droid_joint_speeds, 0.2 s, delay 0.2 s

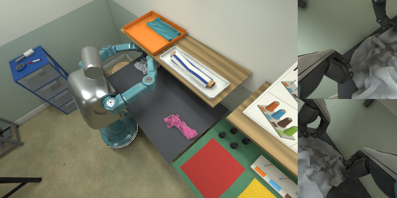R joints 104 7 -93 62 59 -51 46, 723 26 51, 13 5 -99, 92 36 14, 0, tips 16 40 124, 21 55 126, 5 55 125. L joints 87 32 -67 85 41 -82 59, 690 196 33, -1 0 -100, -98 -20 1, 12, tips 16 -36 122, 21 -63 124, 4 -63 124. Torso joints 148. Base. Camera 146 -798 1073, 21 47 -86, 79 -60 -13

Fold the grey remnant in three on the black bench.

[-0.01, 0.06, 0.02, 0.06, 0.02, 0.06, -0.06, 1.00, 0.000, 0.000, 0.000, 0.000, 0.000, 0.000, 0.000, 0.000, 0.000, 0.05, 0.01, -0.14, -0.02, 0.04, 0.04, 0.12, 0.75, 0.000, 0.000, 0.000, 0.000, 0.000, 0.000, 0.000, 0.000, 0.000, -0.002, 0.000, 0.000, 0.00]
